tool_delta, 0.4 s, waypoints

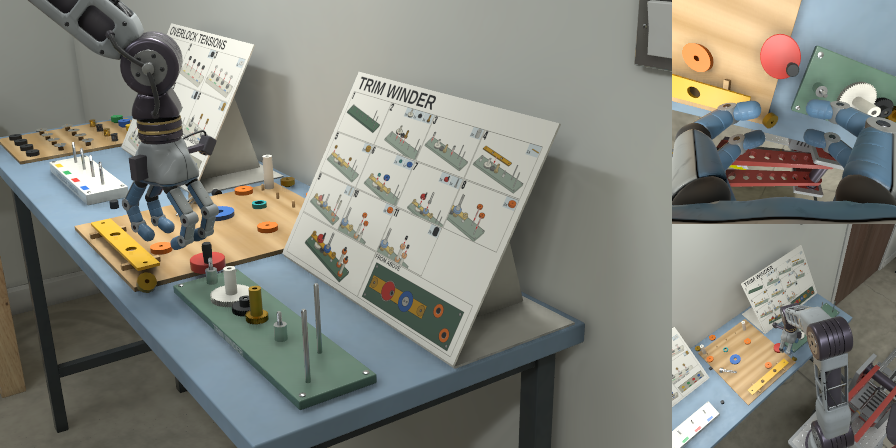R -249 446 1148, 0 100 -1, 77 -1 -63, 44, tips 18 -30 131, 18 30 130, -18 30 131, -18 -30 131. Base. Camera 1335, -2 35 94, 100 4 0

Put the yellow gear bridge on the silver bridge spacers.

R518417508501500431500t500500500i500500500m500500500r500500500 B500500500
